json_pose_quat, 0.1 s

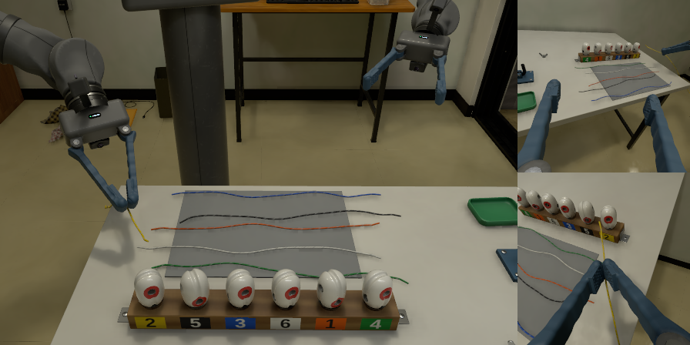R 560 -200 94, 77 21 -60, 26 -97 0, 0. L 444 334 161, 68 -68 -27, -71 -71 0, 124. Camera 1130 -154 520, -79 23 -57, 28 96 0
{"right": {"position": [0.560, -0.200, 0.094], "rotation": [0.060, -0.887, -0.116, -0.444], "gripper": 0.000}, "left": {"position": [0.444, 0.334, 0.161], "rotation": [0.230, 0.737, -0.305, 0.558], "gripper": 0.124}}

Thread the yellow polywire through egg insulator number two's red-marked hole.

{"right": {"position": [0.568, -0.201, 0.082], "rotation": [0.045, -0.888, -0.091, -0.450]}}
